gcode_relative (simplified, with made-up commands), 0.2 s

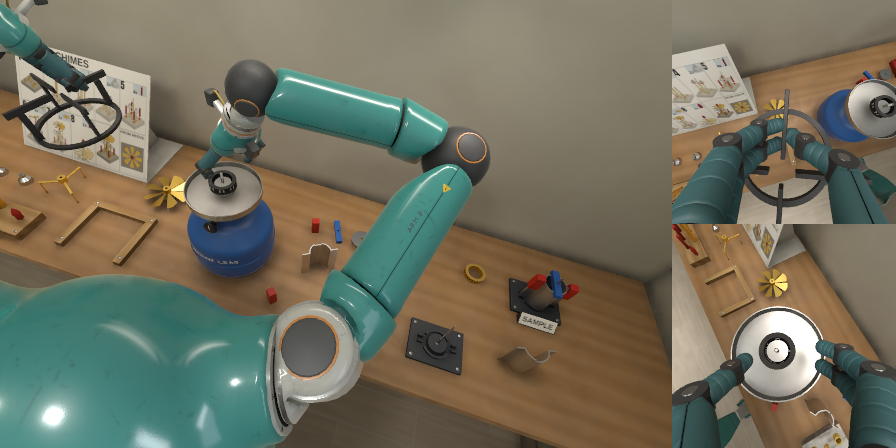R 439 -16 1036, 29 35 -89, 79 -61 2, 68, tips 0 -43 146, 12 42 147, -12 42 146. L 492 258 1129, 41 -22 -89, -49 -87 -1, 0, tips 0 8 145, 12 -7 146, -12 -7 146. Camera -41 -218 1502, 62 -4 -79, 9 -99 11

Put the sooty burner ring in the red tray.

T1 G91 G1 X-2.7 Y11.6 Z-1.6 A0.8 B0.9 C0.5 S67.6
